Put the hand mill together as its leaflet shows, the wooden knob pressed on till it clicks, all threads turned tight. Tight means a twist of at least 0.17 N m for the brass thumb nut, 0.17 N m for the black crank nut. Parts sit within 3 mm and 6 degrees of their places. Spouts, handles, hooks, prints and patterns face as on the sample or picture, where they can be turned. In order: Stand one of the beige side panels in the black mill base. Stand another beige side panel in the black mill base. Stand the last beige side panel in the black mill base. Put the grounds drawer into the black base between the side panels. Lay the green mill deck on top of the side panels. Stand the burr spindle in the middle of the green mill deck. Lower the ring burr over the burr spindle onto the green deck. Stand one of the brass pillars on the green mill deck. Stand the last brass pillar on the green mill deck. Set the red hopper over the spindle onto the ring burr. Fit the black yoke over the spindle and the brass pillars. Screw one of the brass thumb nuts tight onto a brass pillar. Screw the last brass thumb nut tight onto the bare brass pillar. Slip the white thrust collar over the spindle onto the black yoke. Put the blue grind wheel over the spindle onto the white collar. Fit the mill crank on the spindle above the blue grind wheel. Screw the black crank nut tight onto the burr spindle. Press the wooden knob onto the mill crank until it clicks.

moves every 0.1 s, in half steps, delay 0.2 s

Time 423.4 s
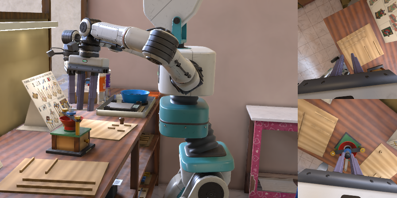C511 R419585687500600499474501596022e460524750 L446572597492599491410497544030e505514551

L468502568486532512500
L470502567486532512500
L472502568488534514500
L477502570489534515500
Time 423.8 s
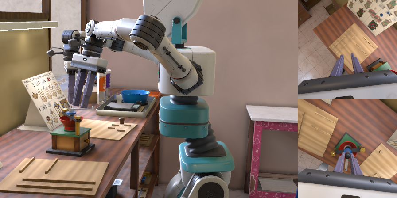C511 R419585687500600499474501596022e460524750 L440572610481597483422495562030e495505562

L482502571490532517500
L484502572492532516500e478476546
L489502572492532516500
L493500572493534518500
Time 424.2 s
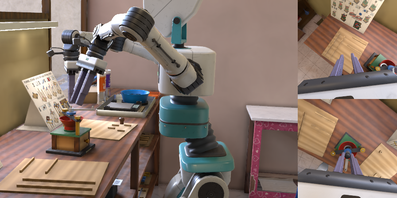C511 R419585687500600499474501596022e460524750 L434573627464591480443495582030e488499572

L497500575494534518500
L500500574494532518500
L505500574495532519500
L510500576498532520500e492486542
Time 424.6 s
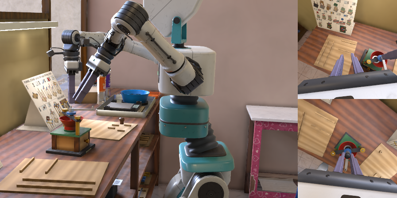C511 R419585687500600499474501596022e460524750 L432573643448584486466495594030e483495582

L515500576500532520500e494486542
L518500575500534520500e494488542
L521500576500534520500e492490542
L521498576500532520500e491494545
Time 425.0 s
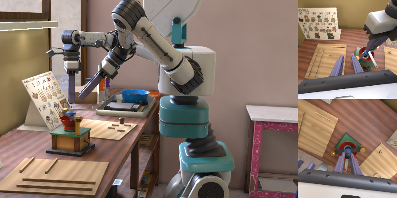C511 R419585687500600499474501596022e460524750 L434573659434575498490495599030e481492592

L523498575501532519500e491496545
L525500574501532519500e490498548
L525506574500532520500e485504552
L522516569499532518500e482512551
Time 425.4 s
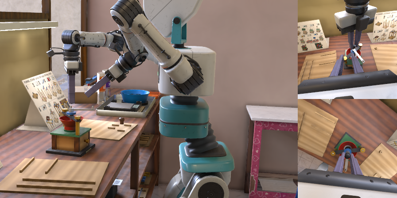C511 R419585687500600499474501596022e460524750 L439573676425565515516496599030e479490603

L515534550502528516500e473524544
L509552533504524514500e464538539
L505550517503516507500e469538528
L502536506502508504500
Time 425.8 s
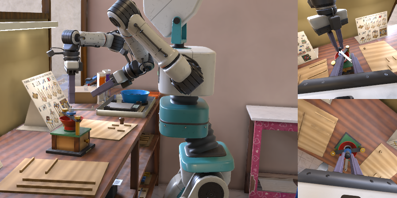C511 R419585687500600499474501596022e460524750 L443577690422554532538500592030e475493614

L501518502501504502500
hold
hold
hold
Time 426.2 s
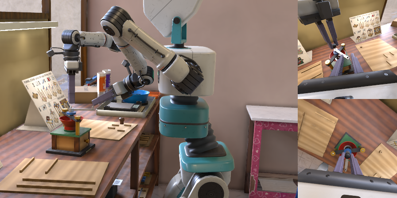C511 R419585687500600499474501596022e460524750 L444585693423550539546500589030e470499618

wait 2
R500504500
R500508500
R500512500
R498512501
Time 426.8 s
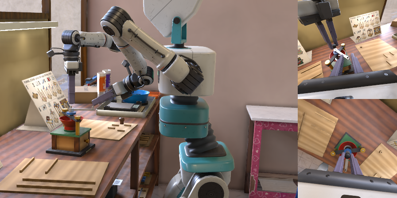C511 R419585687500600499474501596022e460524750 L444585693423550540546500589030e470499618

R498512501
R500512500
R500510500
R500508500
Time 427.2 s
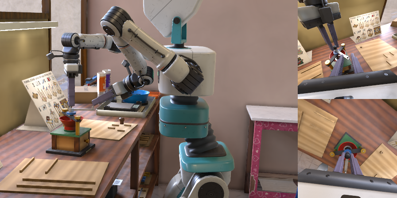C511 R419588687501600499474501596022e460525751 L444585693423550540546500589030e470499618

hold
hold
L493506503
L485512506
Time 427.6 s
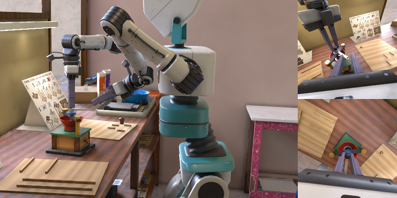C511 R419589687500600499474501596022e459526751 L444585693423550540546500589030e470499618

L479514507
L476514510
L478514509e494510507
L483512507
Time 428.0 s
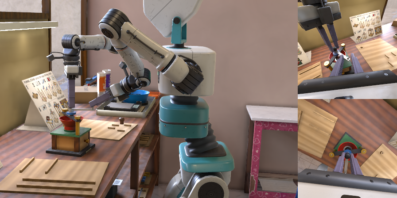C511 R419589687500600499474501596022e459526751 L440587694423550540546500589030e468501619

L493506503501500502500
L498502501
hold
L500498500500500500470
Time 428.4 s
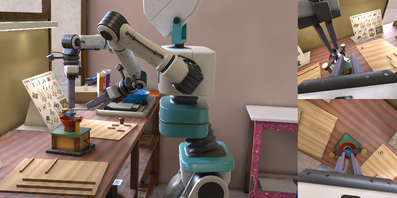C511 R419589687500600499474501596022e459526751 L437589695423550540546500589030e467503620

hold
hold
hold
hold
hold
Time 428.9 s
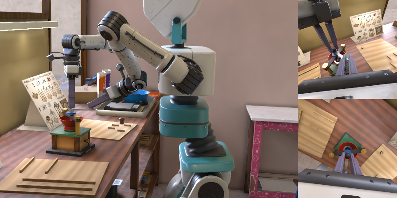C511 R419589687500600499474501596022e459526751 L437589695423550540546500589006e467503620

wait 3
L500504500
L500508500
L500510500
L497512499
L497512499
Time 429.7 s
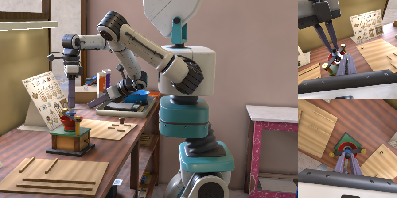C511 R419589687500600499474501596022e459526751 L437589695422549540546500589006e467504620

hold
hold
R500502500499544498500
R498502501501590497500
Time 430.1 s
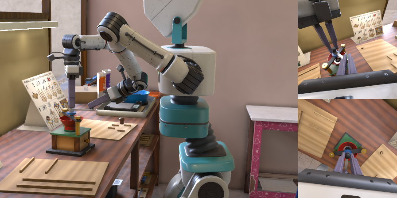C511 R419589687500600499474500596022e459526751 L437590695422548540546500589006e466504620

R498502501501606497500
R498502501501606497500
R498502501501606497500e505482496
R498500501501606497500
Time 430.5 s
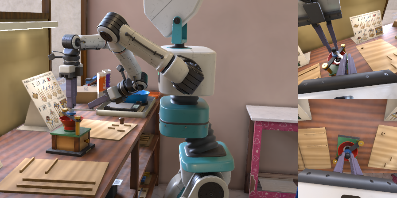C511 R419589687500600499535501594022e460525751 L437590695422548540546500589006e466504620

R498500501504606498500
R499500503503608497500
R499500503503608497500
R500500500501606497500
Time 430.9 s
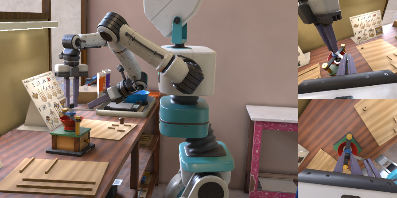C511 R419589687499600499592501540022e461521750 L437590695422548540546500589006e466504620

R500500500501606497500e505482491
R500500500501606497500
R500500500501606497500
R500500500501608497500
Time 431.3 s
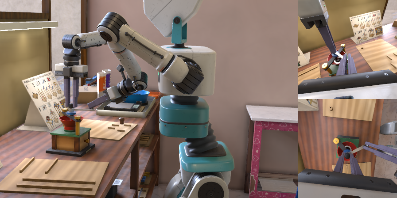C511 R419589687499600499592500461022e462518750 L437590696422548540546500589006e466504620

R500500500501608497500
R500500500501606497500e510478492
R500500500502606499500
R500500500502606499500
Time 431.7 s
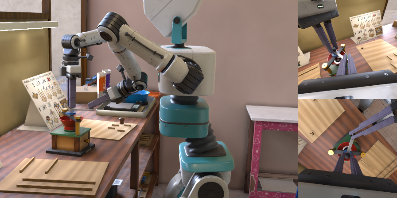C511 R419589687500600500535500406022e463515748 L437590696422548540546500589006e466504620

R500500500502606499500
R501500502501606497500
R499500503501606497500
R499500503503608497500e511478480
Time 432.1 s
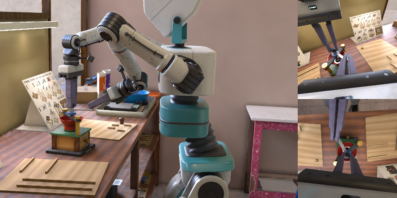C511 R419589687500600499458499409022e464511746 L438590695422548540546500589006e466504620

R499500503503608497500
R500500500503606497500
R500500500503606497500
R500500500503600497511
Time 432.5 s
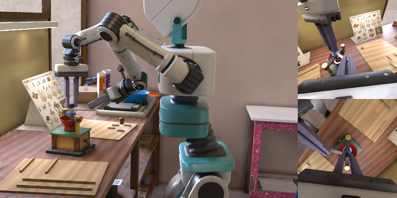C511 R419589687500600499409499459022e467506744 L437590695422549540546500589006e466504620

R500500500501562497500
R500498500501514497500
R500498500501458497500
R500502500502412499500
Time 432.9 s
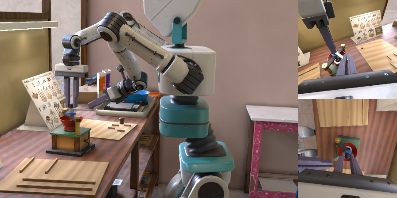C511 R419589687499600500403499524026e469502740 L437590696422548540546500589006e466504620

R499502503500394500500
R499502503500392500500e490518513
R498502501500390500500
R499502498502390499500
